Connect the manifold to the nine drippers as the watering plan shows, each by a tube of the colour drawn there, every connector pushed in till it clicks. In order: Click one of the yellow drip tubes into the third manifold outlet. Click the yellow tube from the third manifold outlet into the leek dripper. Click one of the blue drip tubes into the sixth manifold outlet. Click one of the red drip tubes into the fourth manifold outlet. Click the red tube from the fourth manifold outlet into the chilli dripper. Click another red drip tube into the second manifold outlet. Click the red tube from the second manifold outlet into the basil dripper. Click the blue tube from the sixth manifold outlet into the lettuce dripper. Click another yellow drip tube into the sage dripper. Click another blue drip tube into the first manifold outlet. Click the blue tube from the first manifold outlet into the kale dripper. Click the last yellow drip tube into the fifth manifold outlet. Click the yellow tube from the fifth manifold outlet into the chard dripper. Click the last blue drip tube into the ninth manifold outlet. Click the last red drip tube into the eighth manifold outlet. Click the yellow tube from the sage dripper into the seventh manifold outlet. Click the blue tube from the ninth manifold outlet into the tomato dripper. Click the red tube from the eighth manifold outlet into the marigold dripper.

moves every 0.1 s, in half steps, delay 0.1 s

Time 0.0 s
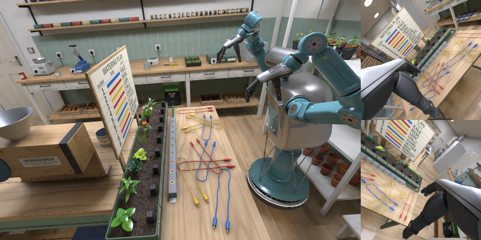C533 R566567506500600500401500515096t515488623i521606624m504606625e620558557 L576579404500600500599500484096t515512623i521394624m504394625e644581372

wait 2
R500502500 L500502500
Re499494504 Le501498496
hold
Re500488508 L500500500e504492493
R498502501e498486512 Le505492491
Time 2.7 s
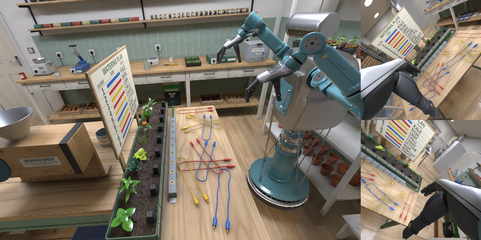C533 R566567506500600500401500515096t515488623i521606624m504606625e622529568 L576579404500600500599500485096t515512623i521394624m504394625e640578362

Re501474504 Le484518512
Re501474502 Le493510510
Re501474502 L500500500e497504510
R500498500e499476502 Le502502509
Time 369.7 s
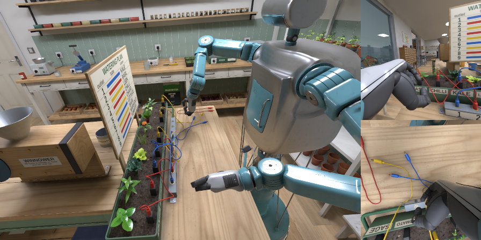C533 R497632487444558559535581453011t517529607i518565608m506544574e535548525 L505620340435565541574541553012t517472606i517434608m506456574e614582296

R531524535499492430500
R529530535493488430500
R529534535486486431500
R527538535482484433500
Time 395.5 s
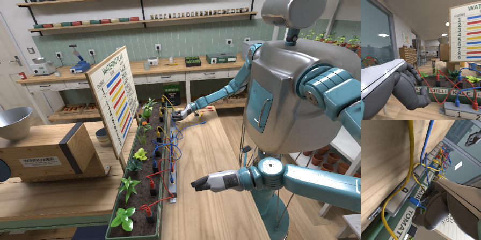C533 R475645487403518518482498402009t517530607i518564608m506543574e589617530 L505620340435565541574541553012t517472606i517434608m506456574e614582296

Rt500505500i500495500m499500500
Ri500496501m500500501
Rt500496501i500497501
Ri500496500
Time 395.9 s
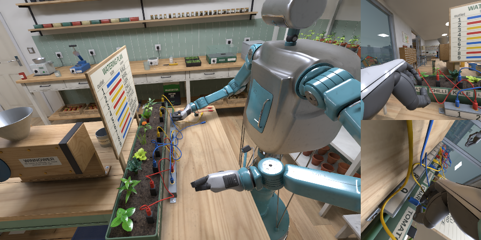C533 R474645487403517518482498402001t517535606i518559608m506543574e589617530 L505620340435565541574541553012t517472606i517434608m506456574e614582296

Ri500495500
Ri500495500
Ri501495500
Rt500502499i500499499
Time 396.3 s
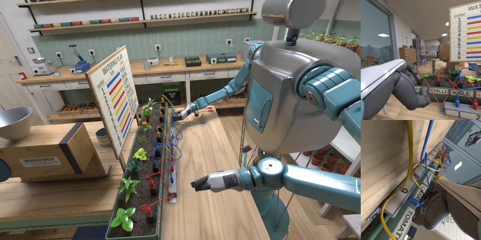C533 R474645487403517518482498402003t517531606i519554608m506543574e589617530 L505620340435565541574541553012t517472606i517434608m506456574e614582296

Rt501509497i501494496m500500498
Rt502515494i503488492m500500497
Rm500500497
Rt502514493i503487492m500500497
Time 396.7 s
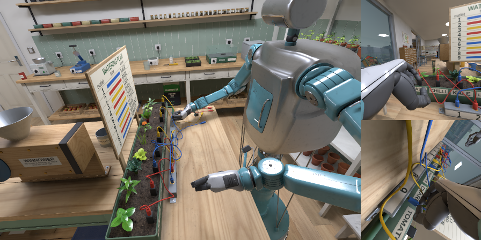C533 R474644487403517518482498402000t517534606i519552607m507543573e589617530 L506620340435565541574541553012t517472606i517434608m506456574e614582296

Rt502516491i503485490m500500497
Rt503518489i504483488m500500497
Rm500500497
Rt503519489i504483487m500500497
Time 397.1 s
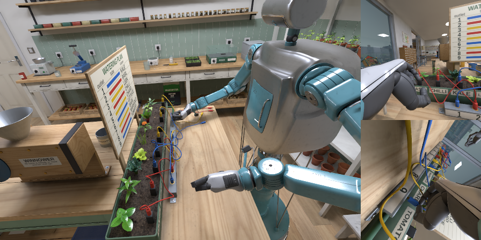C533 R474644487403517518482498402000t517535607i519551608m507544569e589617530 L506620340435565541574541553012t517472606i517434608m506456574e614582296

Rt503520487i505482485m500500497
R502508500t503522486i505481484m500500497
R504514500i505480484m500500497
R504520498m500501498
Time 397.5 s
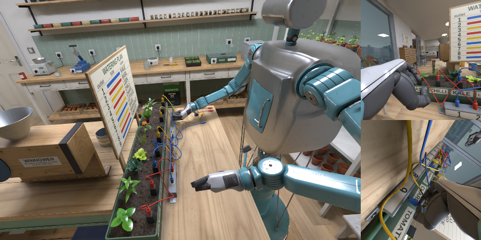C533 R474644487403517518482498402000t517535607i519551608m507544565e589617530 L506620340435565541574541553012t517472606i517434608m506456574e614582296

R504526498
R506530500
R508534504t504522485i505479482
R508538504
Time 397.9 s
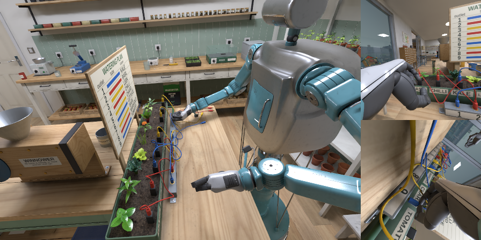C533 R474645486403516517482498402000t515536607i519552609m507545563e589618529 L506620340435564541574541553012t517472606i517434608m506456574e614582296

R508542506
hold
hold
Rt507521486i506477480
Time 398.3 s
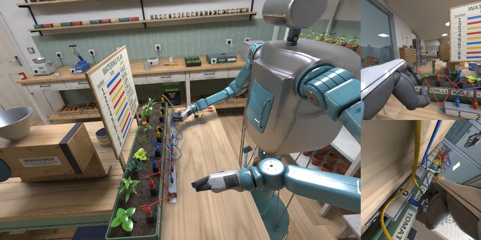C533 R474646486403515517483497402000t513538606i519553611m507545563e589619528 L506620340435564541574541553012t517472606i517434608m506456574e614582296

hold
hold
R504514506502502498500
R502498506502502502500
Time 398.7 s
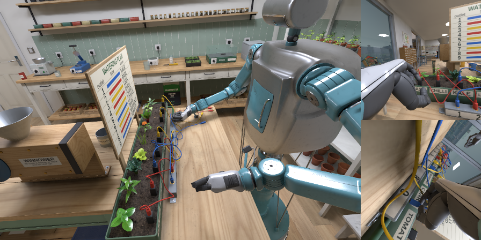C533 R475646486403515517482497402000t512538606i519553611m507545563e589619528 L506620340435564541574541553012t517472606i517434608m506456574e614582296

R500494506t507515490i504484485m500500502
R500498504500500502500t504504497i501497493m500500504
Rt502497500i499508498m499499509
Rt502495501i499509499
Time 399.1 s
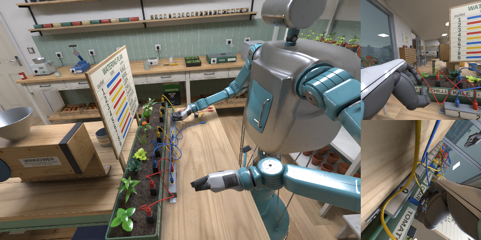C533 R474645487402514517482497402000t516537606i519554608m507544566e590619527 L505620340435565541574541553012t517472606i517434608m506456574e614582296

Rt502495501i499508500
R500500500t501496500i499504500m500500502
Rt500499500i500501501m500500502
Rt500497500i500502501
R500500502t500498500i500502500
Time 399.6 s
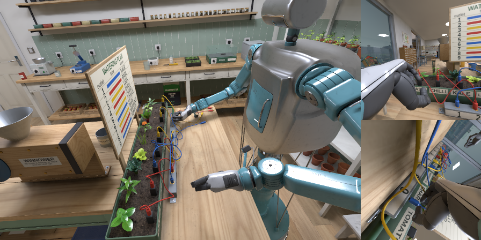C533 R475645487402514517482497402006t518532606i518562608m506543573e590619527 L505620340435565541574541553012t517472606i517434608m506456574e614582296

hold
R500500502
hold
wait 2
R502500498t500501500
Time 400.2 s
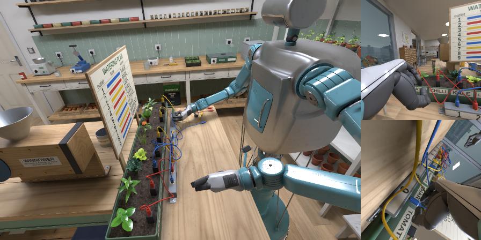C533 R475645487402514517482497402009t518530606i518564608m506543574e590619528 L505620340435565541574541553012t517472606i517434608m506456574e614582296

Rt500505498i500496498m500500499
R502500498t500502500i500498500m500500501
Rt500504501i500496501m500500501
Rt500502501i500496501m500500501
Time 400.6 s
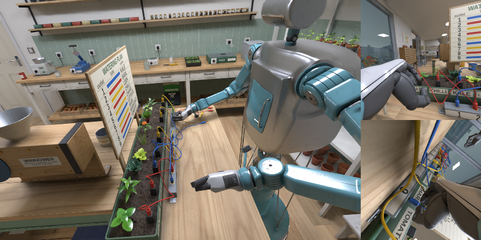C533 R475645487402514517482497402005t518533606i518562607m506543574e590619528 L505620340435565541574541553012t517472606i517434608m506456574e614582296

Rt500502500i501495500
Rt500497500i501495500
Ri500495500
Rt500497500i500495500
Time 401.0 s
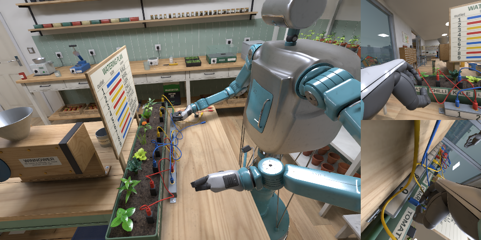C533 R475645487402514517482497402001t518533607i519556608m506543574e591619528 L505620340435565541574541553012t517472606i517434608m506456574e614582296

Ri501495500
Rt500501499i500499499
Rt501509496i501493495m500500498
Rt501515493i502489492m500500497
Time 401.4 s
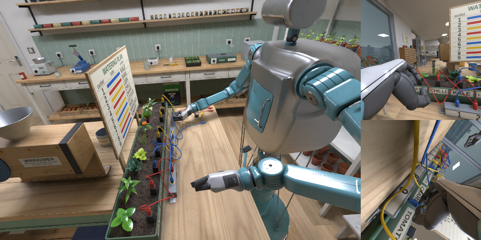C533 R475645487402514517482497402001t517532606i519553608m506543574e590619528 L505620340435565541574541553012t517472606i517434608m506456574e614582296

Rt501511495i502490494m500500497
Rt502512494i502489493m500500497
Rt502514493i502486491m500500497
Rt503516491i503485489m500500497
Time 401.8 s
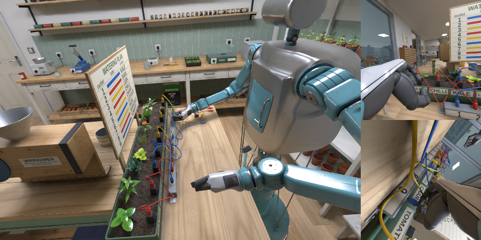C533 R475644486402513517482497402000t517535606i520553608m506543570e590619528 L506620340435565541574541553012t517472606i517434608m506456574e614582296

Rt503518490i503483488m500500497
R500506502t503520488i504481486m500500497
R500512500t504521487i505480485m500500497
R502518500t504522486i505480483m500500497
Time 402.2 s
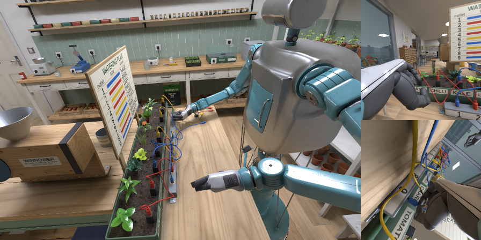C533 R475645487402513517482497402000t517535607i519552609m506543566e590619528 L506620340435565541574541553012t517472606i517434608m506456574e614582296

R504526502i505479483
R504532502m500501498
R506538502
R506540504
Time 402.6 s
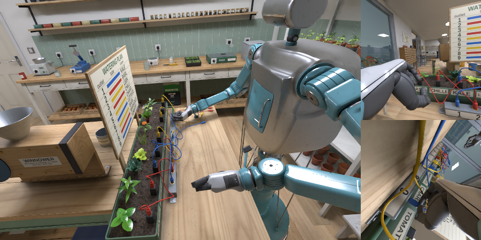C533 R475645486402512517483496402000t515537606i519553611m506544564e591620526 L506620340435564541574541553012t517472606i517434608m506456574e614582296

R506540506i506477480m500501499
hold
hold
R506542510t507522485i507474475
R507544514t507523484i507474474
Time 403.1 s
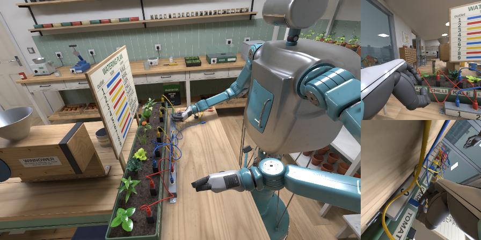C533 R475646486402511516483496402000t513538605i518554612m506545562e591621525 L506620340435564541574541553012t517472606i517434608m506456574e614582296

hold
R496500502500500502500t507519488i506476477
R496486504t507518489i504482485
Rt509516491i504486488
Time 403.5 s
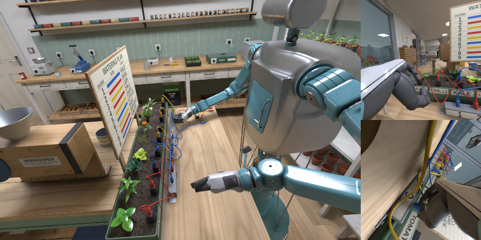C533 R475649487403516517482498402000t512545601i521543603m506545562e590619527 L505621340435565541574541553012t517472606i517434608m506456574e614582296

Rt509515491i503490492
R498500498498500502500t509516490i503489491
hold
hold
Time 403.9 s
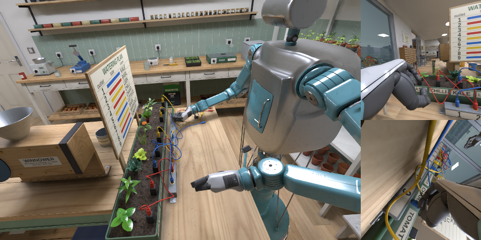C533 R475647487402512517483496402000t512547601i521539601m506545562e591620526 L506620340435565541574541553012t517472606i517434608m506456574e614582296

hold
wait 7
Rt508511493i502494493m500500502
Rt505499500i499507501m500497504
Rt505488505i497519506m500499509
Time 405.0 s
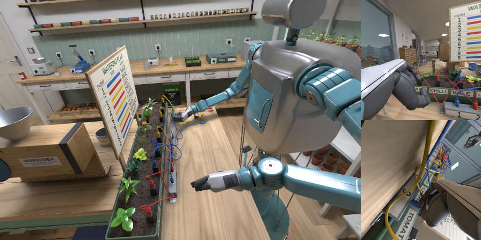C533 R475647487402512517483496402000t512547601i521540602m506545563e591620526 L506620340435565541574541553012t517472606i517434608m506456574e614582296

Rt505486505i497519506m500499506
hold
Rt506491504m500500502
Rt503495503m500500502
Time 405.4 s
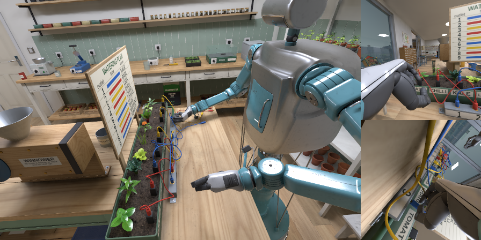C533 R475647486402512516483496402001t516535605i518560608m506543571e591620526 L506620340435565541574541553012t517472606i517434608m506456574e614582296

Rt502494502i499502500m500500502
R498496502t501494501i499504500m500500502
R500492502t500497500m500500502
R498488502
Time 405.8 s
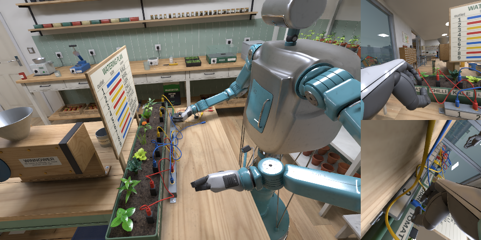C533 R475646487402512517483496402009t518529607i518563608m506543573e591620526 L505620340435565541574541553012t517472606i517434608m506456574e614582296

R498490502t499501499
R498492500
hold
hold
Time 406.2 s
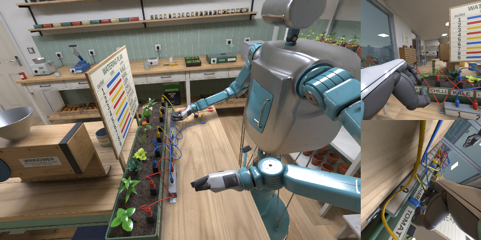C533 R474645487402512517483495402009t517530606i518564608m506543574e591620527 L505620340435565541574541553012t517472606i517434608m506456574e614582296

hold
R496500502t500502500i500499500
R492500502t501504499i501496499m500500499
R492500500t500501500i500498500m500501500
Rt500503500i500495500m500500501
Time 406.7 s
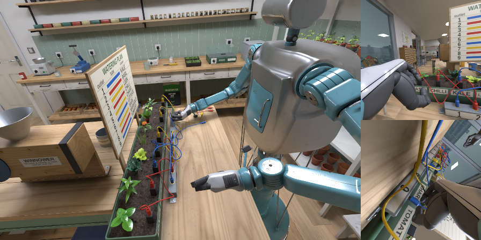C533 R473645487402512517483495402005t518532606i518562607m506543573e590620527 L505620340435565541574541553012t517472606i517434608m506456574e614582296

Rt500503501
Ri501495500
Rt500503500i501495500
Ri501495500
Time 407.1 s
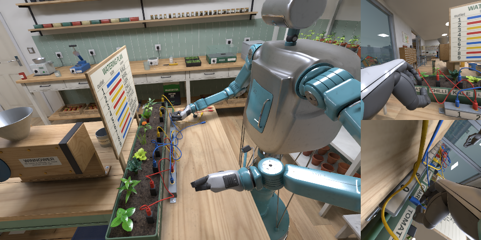C533 R473645487402512517483495402000t518535607i519557608m507543575e589620527 L505620340435565541574541553012t517472606i517434608m506456574e614582296

Rt500502500i500495500
Rt500501499i500497499m500500499
Rt501508495i502492495m500500497
Rt502514491i503487491
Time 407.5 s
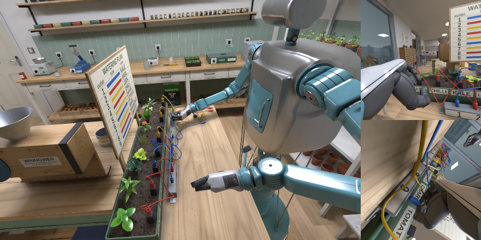C533 R473644487402512517483495402000t517536607i519554608m507543574e589620527 L505620340435565541574541553012t517472606i517434608m506456574e614582296

Rt502516490i502485490m500500497
Rt502517490i502484489m500500497
Rt503517490m500500497
Rm500500497
